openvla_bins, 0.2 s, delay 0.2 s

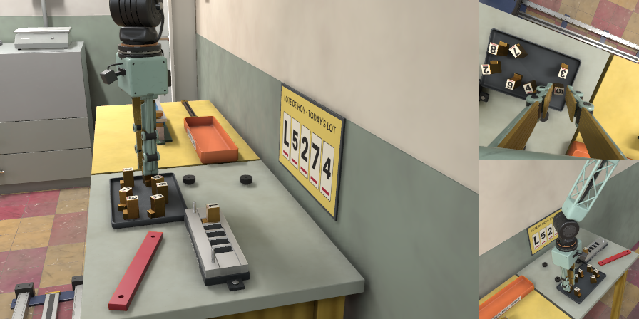R -210 4 1082, -1 94 35, -45 -31 84, 32. Camera 443, 0 -94 -35

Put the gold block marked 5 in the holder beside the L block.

128 128 128 128 128 128 47
